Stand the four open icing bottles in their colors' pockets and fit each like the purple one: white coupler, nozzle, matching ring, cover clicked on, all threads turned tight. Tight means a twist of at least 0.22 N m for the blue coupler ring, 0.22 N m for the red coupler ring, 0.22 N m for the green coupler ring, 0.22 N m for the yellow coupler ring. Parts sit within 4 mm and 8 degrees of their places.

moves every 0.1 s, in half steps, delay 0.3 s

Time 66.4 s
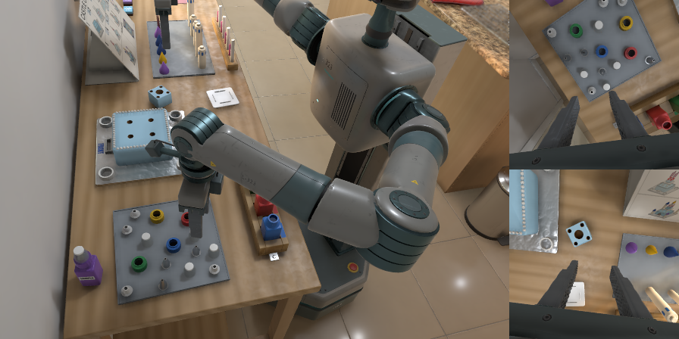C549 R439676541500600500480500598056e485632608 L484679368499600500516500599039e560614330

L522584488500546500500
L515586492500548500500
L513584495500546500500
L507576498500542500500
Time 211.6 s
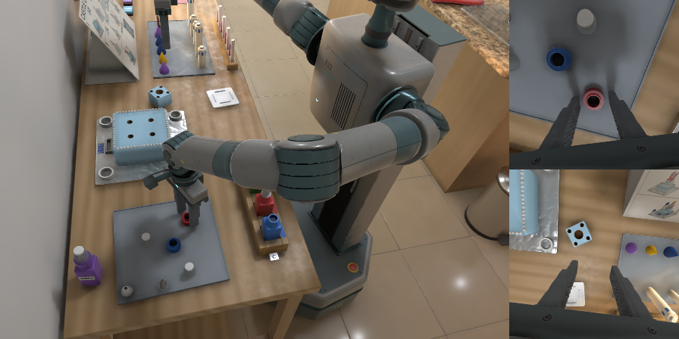C549 R439676541500600500480500598056e485632608 L471723400500600500435500576050e529613356

L503498500500500500460
L503498500500500500461
hold
hold
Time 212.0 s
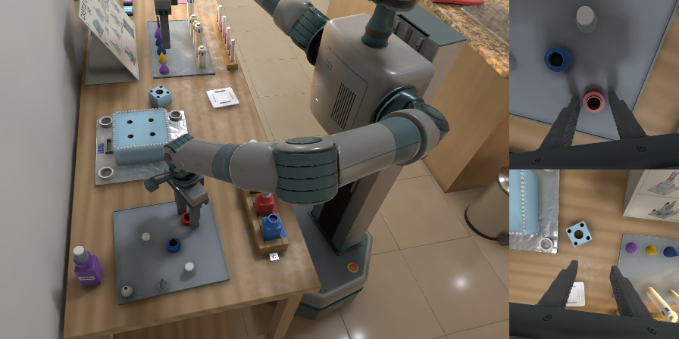C549 R439676541500600500480500598056e485632608 L471725400500600500435500576039e529614356

hold
L501470499
L503440500501498501500
L508406500501488501500
L518388501500476500500
L534382504500464500500
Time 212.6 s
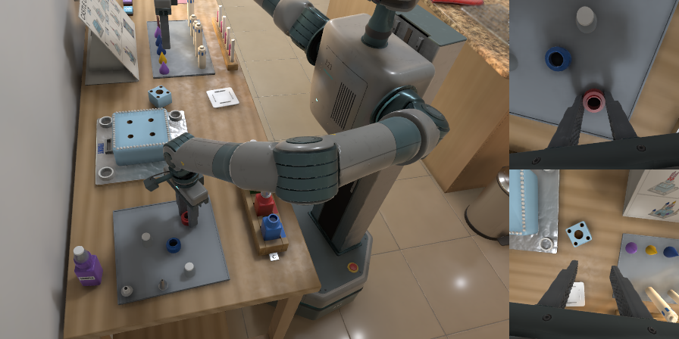C549 R439676541500600500480500598056e485632608 L471723401500600500435500576036e529613356

L550386508499456499500e548420501
L570398510500452500500e558418499
L585412514501452499500e564420499
L601430514501452499500
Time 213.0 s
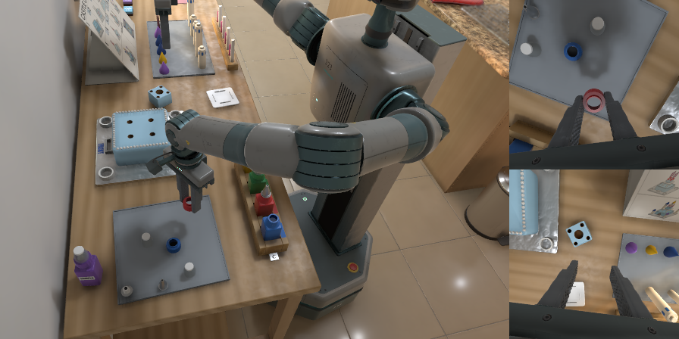C549 R439676541500600500480500598056e485632608 L474705401499600500424500565036e535603354

L612446517501452499500
L620464518501452499500
L624476516500452497500e568442500
L625486518500450497500
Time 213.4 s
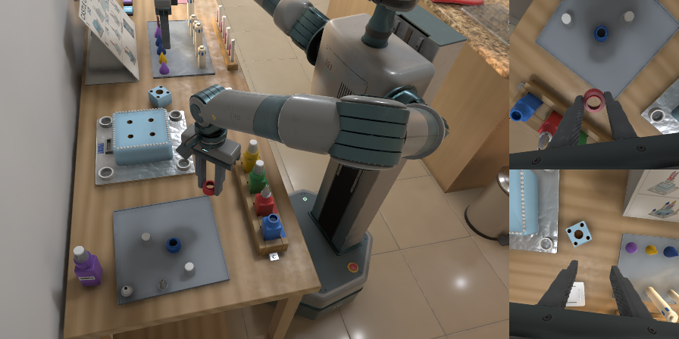C549 R439676541500600500480500598056e485632608 L488690403499600500409499542036e547589354

L622492518500452497500
L610498517501458499500
L588500513501466499500
L557500506
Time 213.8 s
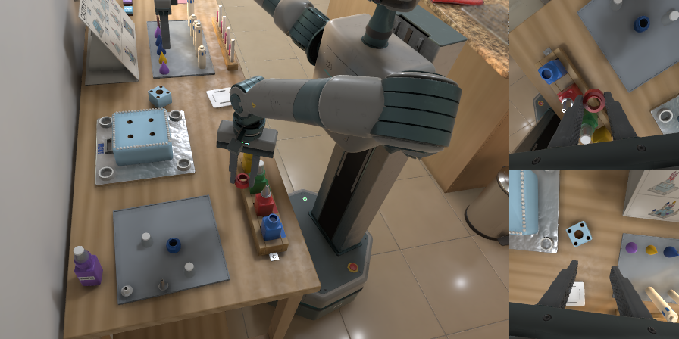C549 R439676541500600500480500598056e485632608 L511686407500600499401500511036e562576354

hold
hold
hold
hold
